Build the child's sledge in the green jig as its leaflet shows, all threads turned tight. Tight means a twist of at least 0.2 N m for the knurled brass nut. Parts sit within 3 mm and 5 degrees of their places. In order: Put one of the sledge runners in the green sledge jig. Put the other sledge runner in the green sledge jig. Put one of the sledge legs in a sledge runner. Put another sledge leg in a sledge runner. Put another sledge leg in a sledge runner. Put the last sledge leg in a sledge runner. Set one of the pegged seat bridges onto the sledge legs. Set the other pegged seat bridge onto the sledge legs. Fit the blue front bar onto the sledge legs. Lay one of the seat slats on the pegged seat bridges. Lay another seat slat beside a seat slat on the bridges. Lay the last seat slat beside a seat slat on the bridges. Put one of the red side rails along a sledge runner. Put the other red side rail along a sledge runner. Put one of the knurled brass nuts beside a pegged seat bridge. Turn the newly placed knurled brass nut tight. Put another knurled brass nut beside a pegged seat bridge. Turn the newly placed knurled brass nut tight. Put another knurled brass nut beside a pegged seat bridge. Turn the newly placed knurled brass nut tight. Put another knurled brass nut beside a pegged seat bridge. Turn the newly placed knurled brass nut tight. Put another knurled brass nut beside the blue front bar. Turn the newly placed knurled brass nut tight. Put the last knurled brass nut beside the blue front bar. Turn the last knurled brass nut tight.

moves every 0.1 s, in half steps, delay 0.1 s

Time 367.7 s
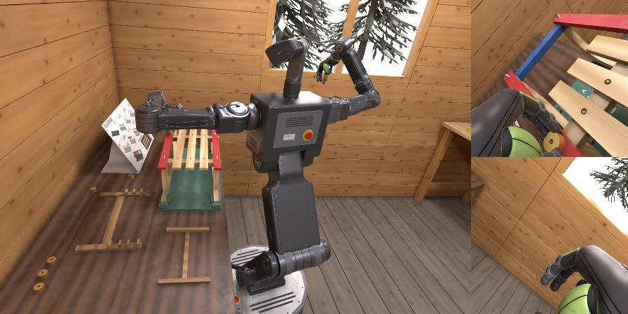C529 R624588640500600500480500598034t515522625i524571626m506572626r490540566l478539560e674598597 L429654585500600500473500404018t515469624i524438625m506435626r490457556l478458551e432599488

L496500497498590501500
L499500498498604501500
L499500498498614501500e493486609
L499500498499618498500
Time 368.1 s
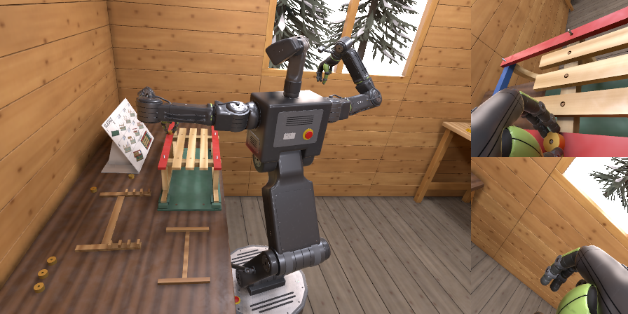C529 R624588640500600500480499598034t515522625i524571626m506572626r490540566l478539560e674597596 L429654585499600500417499445018t516469624i524438625m506435625r490457556l478458551e429596502

L500498500497616499500t499494499i500503499m500503499e511486620
L500498500498616501500t499500500i500501500m500499500
L500498500498592501500t498502500i500498500m500497500
L503498501498546501500t496505500i500496500m500495500
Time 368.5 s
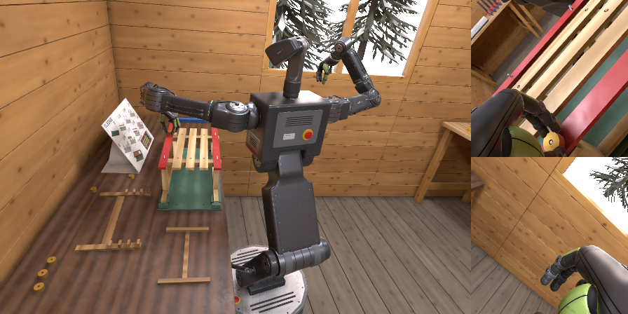C529 R624588640500600500480500598034t515522625i524571626m506572626r490540566l478539560e674597596 L428654585500600501403500525019t519469624i524437625m505434626r490457556l478458551e431593525

Lt497504500i500495500m500496500
L501498497
Li500497500m500499500r500502502l500501502
Lt500502500i500498500r500501504l500501503
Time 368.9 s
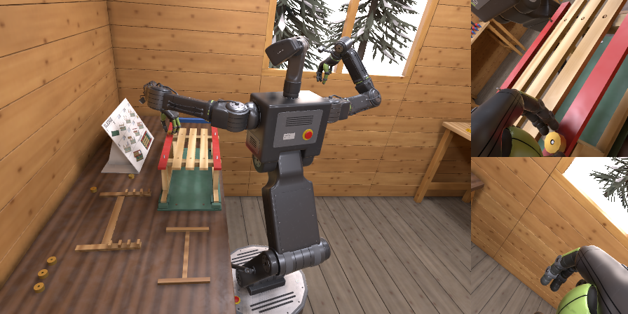C529 R624588640500600500480500598034t515522625i524571626m506572626r490540566l478539560e674597596 L428654585500600500407500536028t516474624i524432625m506430626r490457556l478458551e432594530

L501498497500492500500r500502507l501502506
L501498497500452500500m501500500
L501498497500406500500t499501500r500500504l500500503e485502422
L502498495502384499500r500500502l500500502
